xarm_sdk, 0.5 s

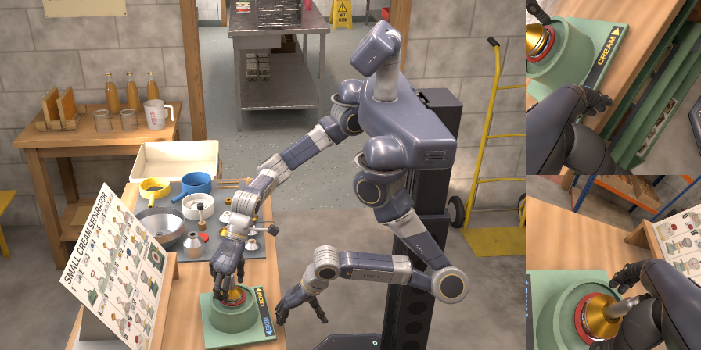R 461 214 116, 1 1 -100, 50 86 1, 73, tips 15 3 125, 24 91 126, 6 91 126, -10 40 66, -22 39 60. L 264 256 38, -23 7 -97, -89 39 23, 96, tips 15 12 123, 21 -106 124, 4 -106 125, -13 -107 122, -28 -104 102. Base. Camera 380 1322 1093, -1 -87 -49, -100 2 -2
right.set_servo_cartesian([460.9, 214.3, 116.0, 179.2, -0.1, 149.7])
right.set_gripper_position(646)
right.move_thumb(15.2, 2.8, 124.7)
right.move_index(23.7, 90.7, 125.7)
right.move_middle(6.2, 90.8, 125.5)
right.move_ring(-9.7, 40.2, 66.0)
right.move_little(-21.7, 38.9, 59.8)
left.set_servo_cartesian([263.9, 256.3, 37.6, 166.5, -1.8, -113.4])
left.set_gripper_position(850)
left.move_thumb(15.0, 12.1, 123.1)
left.move_index(21.1, -105.7, 124.2)
left.move_middle(4.0, -106.2, 125.3)
left.move_ring(-12.5, -106.9, 121.6)
left.move_little(-28.1, -104.4, 102.2)
base.move(0.0, 0.0, 0.0)

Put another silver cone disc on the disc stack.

right.set_servo_cartesian([457.2, 179.1, 203.1, 179.1, -0.1, 149.7])
right.set_gripper_position(647)
right.move_thumb(15.3, 2.8, 124.7)
right.move_index(23.7, 90.9, 125.7)
right.move_middle(6.2, 91.0, 125.5)
right.move_ring(-9.7, 40.2, 65.5)
right.move_little(-21.6, 38.9, 59.8)
left.set_servo_cartesian([263.9, 256.2, 37.8, 166.5, -1.7, -113.4])
base.move(0.0, -0.1, 0.0)
